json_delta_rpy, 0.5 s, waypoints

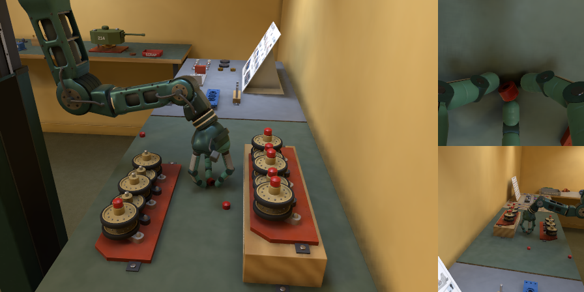R 465 -40 16, -1 0 -100, -95 31 1, 27, tips 0 -23 152, 18 10 152, -19 11 152. Base. Camera 545 -786 500, -7 89 -46, 100 9 2

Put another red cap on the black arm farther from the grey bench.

{"arm": {"position": {"x": 0.1, "y": 0.0, "z": 8.0}, "grip": 0.23, "thumb": {"thumb_x": 0.0, "thumb_y": -1.9, "thumb_z": 0.0}, "index": {"index_x": 3.1, "index_y": 2.3, "index_z": -0.5}, "middle": {"middle_x": -2.6, "middle_y": 1.0, "middle_z": 0.0}}, "base": {"forward": -0.1, "left": 0.0, "turn_left": 0.0}}
